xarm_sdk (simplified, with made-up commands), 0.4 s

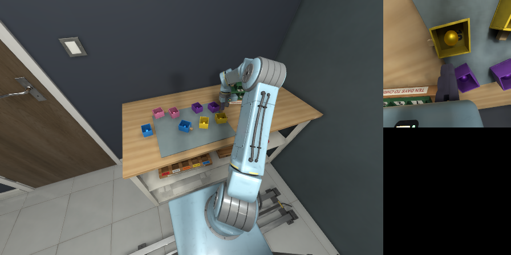R 570 -238 79, -10 2 -100, 17 98 0, 0. Base. Camera 14 160 626, 63 -21 -75, -32 -95 0
arm.set_servo_cartesian([570.4, -237.6, 79.1, 179.9, -5.7, 170.0])
arm.set_gripper_position(0)
base.move(0.0, 0.0, 0.0)

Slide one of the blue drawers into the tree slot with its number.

arm.set_servo_cartesian([555.9, -218.2, 86.9, 176.0, -2.1, 178.8])
arm.set_gripper_position(230)
base.move(0.0, 0.1, 0.0)
